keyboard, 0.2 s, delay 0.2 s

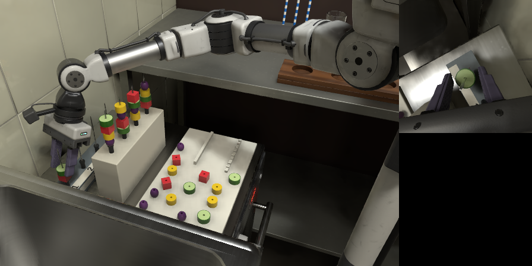R -319 569 632, -22 93 -30, -81 0 58, 42. Base. Camera 664, 1 59 81, 100 -1 0

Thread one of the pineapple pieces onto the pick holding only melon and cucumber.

> r42 s1 x6
